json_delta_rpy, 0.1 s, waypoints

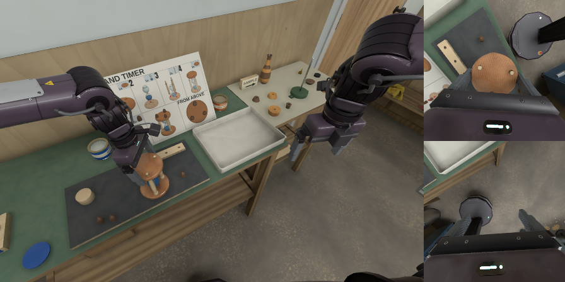R 398 -322 234, 0 0 -100, 0 -100 0, 110. L 490 133 137, -4 -17 -98, -97 24 0, 98. Base. Camera 133 -13 635, 65 -10 -75, -15 -99 0

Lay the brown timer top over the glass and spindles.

{"right": {"position": {"x": 0.4, "y": 0.8, "z": 0.1}}, "left": {"position": {"x": 0.1, "y": -0.2, "z": -0.8}, "rotation": {"roll": 0.1, "pitch": 0.1, "yaw": 0.0}, "grip": 1.00}, "base": {"forward": -0.4, "left": 0.4, "turn_left": 0.0}}
